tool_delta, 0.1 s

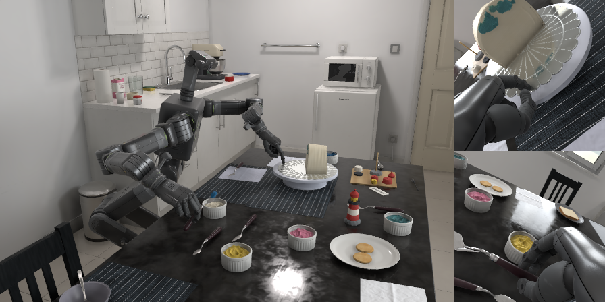R -113 545 1099, 32 94 8, 81 -23 -53, 9, tips 15 35 124, 24 58 125, 6 60 125, -10 41 57, -22 40 52. L 199 590 1774, 1 100 0, -90 1 43, 0, tips 33 -78 95, 29 -109 121, 6 -40 64, -10 -38 59, -22 -38 54. Base. Camera 664, 0 29 96, 100 2 0

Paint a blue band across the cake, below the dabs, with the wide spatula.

R557531502490510504491t501514495i498493497m500494497r499501499l500500500 L499501502499500500500t501501500i499504502m500500500r500500500l500501500 B500500500
